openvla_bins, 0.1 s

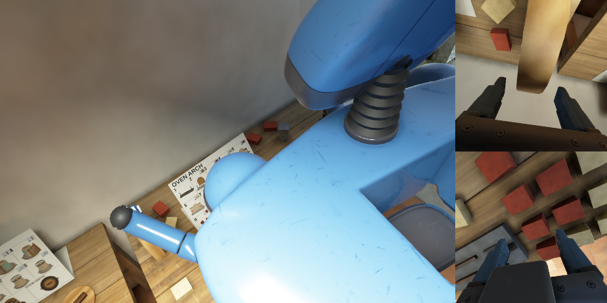R 472 -64 1316, 17 65 74, 95 -30 5, 78. L -394 264 1127, -22 22 95, -78 54 -30, 78. Base. Camera 1194, -16 -65 -74

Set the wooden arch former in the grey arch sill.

128 128 128 128 128 128 212 128 132 137 128 129 129 212 128 128 128
